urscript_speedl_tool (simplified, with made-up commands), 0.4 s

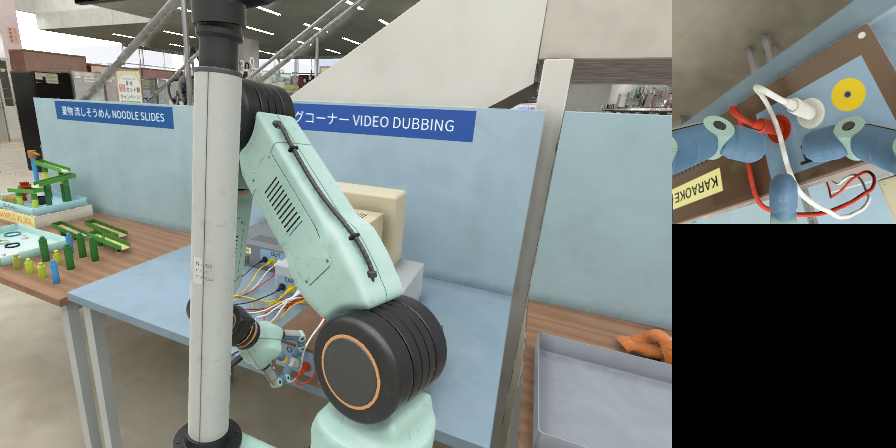R -80 546 750, 49 72 49, -2 -55 84, 26, tips 0 -21 133, 18 10 133, -18 10 132. Base. Camera 622, 1 29 96, 100 -4 0

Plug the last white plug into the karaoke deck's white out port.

speedl(in_tool([0.045, -0.013, 0.071, -0.42, -0.06, -0.26]), a=5)
rq_move(222)
set_thumb([0.000, 0.007, -0.002])
set_index([-0.009, -0.005, -0.004])
set_middle([0.007, -0.004, -0.002])
set_base([0.000, 0.000, 0.000])
